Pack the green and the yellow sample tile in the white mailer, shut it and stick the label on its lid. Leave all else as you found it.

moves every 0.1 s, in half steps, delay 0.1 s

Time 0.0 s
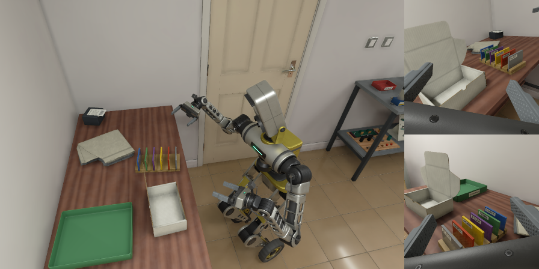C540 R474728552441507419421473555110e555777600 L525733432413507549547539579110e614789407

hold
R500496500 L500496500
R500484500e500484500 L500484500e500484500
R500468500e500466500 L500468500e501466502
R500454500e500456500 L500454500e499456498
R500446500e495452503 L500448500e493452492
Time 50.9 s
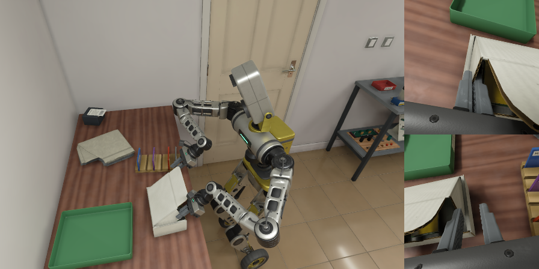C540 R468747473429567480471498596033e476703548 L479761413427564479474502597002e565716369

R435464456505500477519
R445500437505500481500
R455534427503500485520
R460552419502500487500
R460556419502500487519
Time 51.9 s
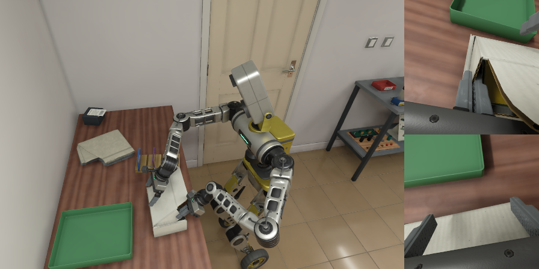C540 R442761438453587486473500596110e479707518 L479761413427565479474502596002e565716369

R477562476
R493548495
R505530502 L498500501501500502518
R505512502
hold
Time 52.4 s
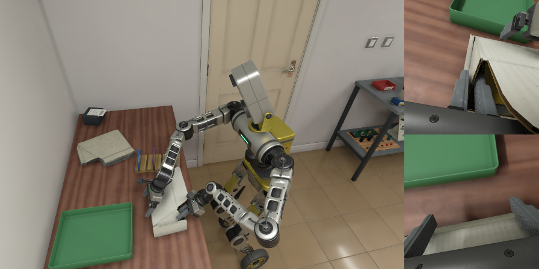C540 R439772433455588487473500596110e483713509 L479761413426564479474502596020e565716369

R503506501
L504498500
L519484505
L536468512
L542460522507508501500
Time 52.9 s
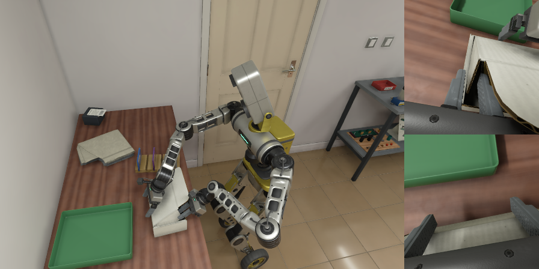C540 R439772433455588487473500596110e483713509 L482759414426564479474501597020e566716369

L538460532514516501493
L532464537520522503500
L524470539523524504486
R500504500 L521474538523526505500
L521474538525526504500
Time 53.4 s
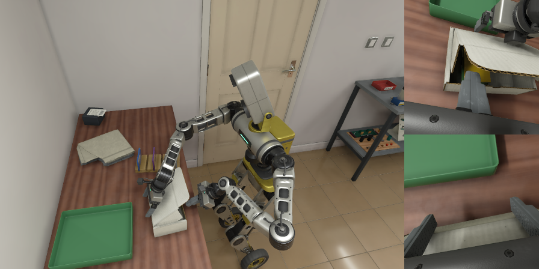C540 R439772433455588487473500596110e483714509 L490750423423564502491486599000e576712365

L521474538524526503500
L521472538523526504500
L522472540523526504500
L521470538523524505500e530482497
L508466535523522504500
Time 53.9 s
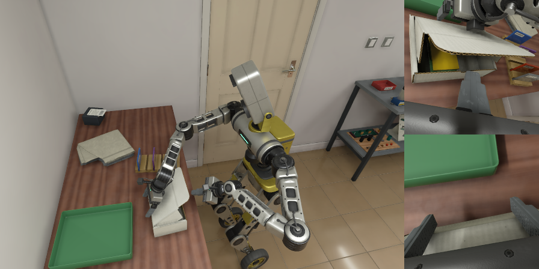C540 R439772433455588487473500596110e483714509 L497742433425557534515465592000e587709363

L492462532520520503500
L480464525513514502500
L477472517507508501500
L483484507504504500500
L494494501
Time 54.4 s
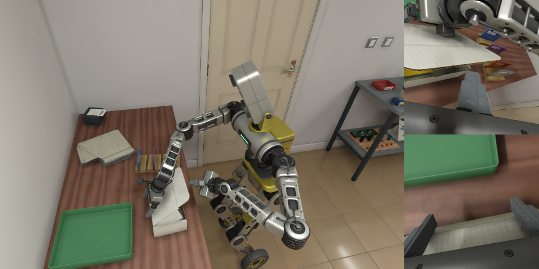C540 R439772433455588487473500596110e483714509 L494734440430550550527454584000e585705363

hold
hold
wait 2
L488508495
L477514492
L476520493
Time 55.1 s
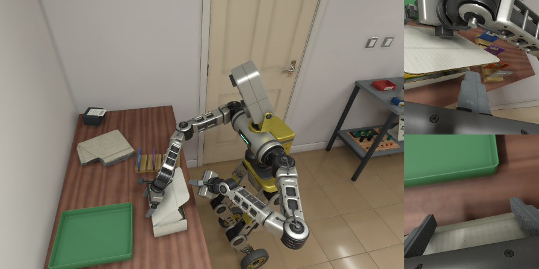C540 R439772433455588487473500596110e483714509 L493734439430550551527454584000e584706363

L484524495
L499534498
L510546501
L512558500
L503562498
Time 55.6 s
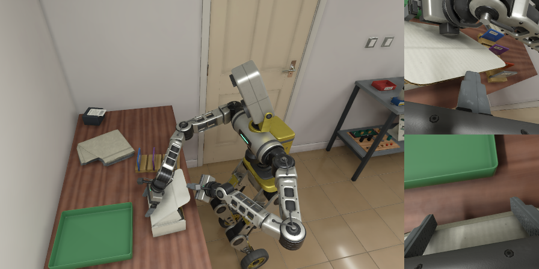C540 R439772433454588487473500596110e483714509 L491740439430549551528453584000e584709363

L492562493
L479562491497498499500e484520504
L467558486
L464550488
L459538493
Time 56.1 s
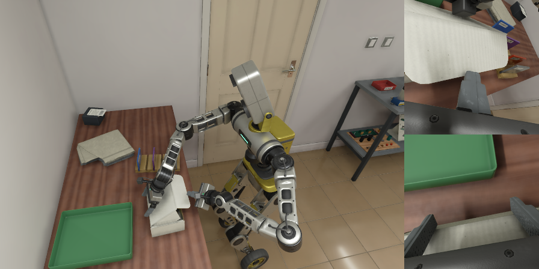C540 R438771434453587487474500596110e483713509 L490755439430550551528453584000e582714364

L454526496
L456516495
L458510491
R506508499498500505500 L471508493
R505508497497500511500 L485506497
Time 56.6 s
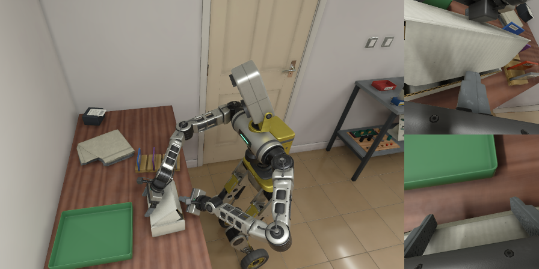C540 R439771433454588487473500596110e483713509 L480762437430550551528454584000e574717366

R505506497495498516500 L495508498
R503506498494498522500 L497510499
R502506499493500524500 L497508499
R502506499495500523500 L500506500
R502506499496500521500 L502504499
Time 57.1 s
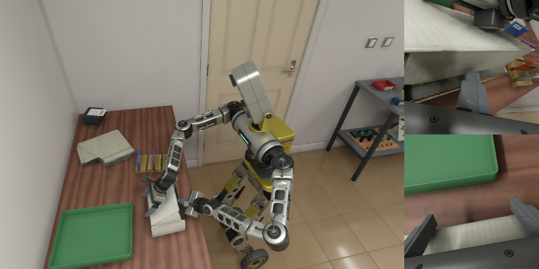C540 R439771433442580483473500596110e482714512 L479765437430551551528454584000e573719367

R502506499495500519500 L503502501
hold
hold
L497496499
hold
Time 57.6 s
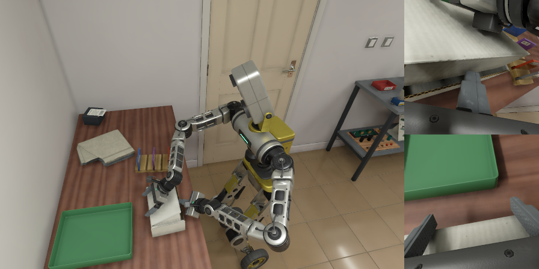C540 R439770433434573481473501596110e482714513 L480767437430551551527454584000e574720367

L499494498
L509484500500502500500
L517468497498504497500e506460490
L507452484495506491500
L495442471493506483500
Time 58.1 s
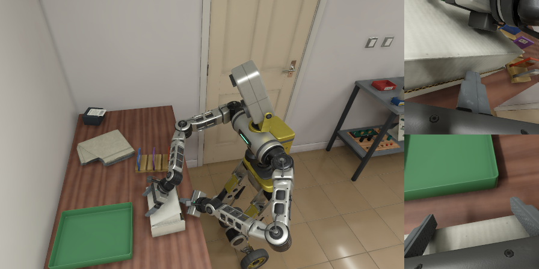C540 R439770433434573481473501596110e482714513 L482764437431552551528454584000e575717366

L481442458493504479500
L475450455492506477500
L471482464
R501506502 L471518477499502494500
R500492504499500503500 L484544488
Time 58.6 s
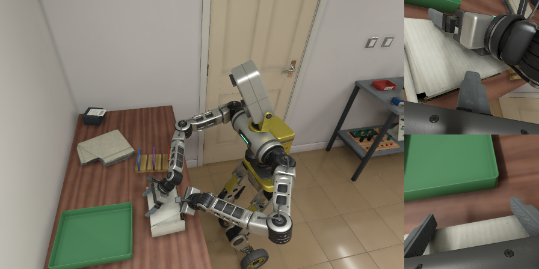C540 R439770433434573481473501596110e482714513 L478751428443565551525455586000e571702365

R499474507496502500500 L503550498
R497460515486508496500e487476526 L513552502
R498462526478514489500 L511554503
R501466534474516487500 L506546503
R502468536472516486493 L503532501
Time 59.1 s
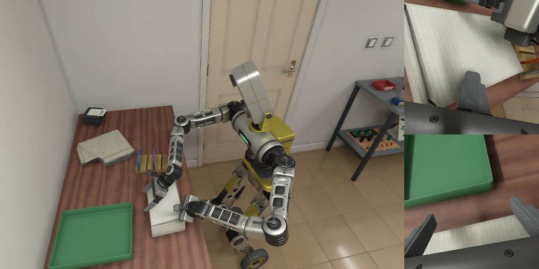C540 R439764436435573478478511597110e479711520 L477764426443565551525455586000e569707366

R502470537472518486500 L503504501
R503474539471518484487 L502472499
R506474540471516484500 L514450488494494497500
R506474540471516484488 L530446476484488493500
R506474540472518486500 L547454465478484489500
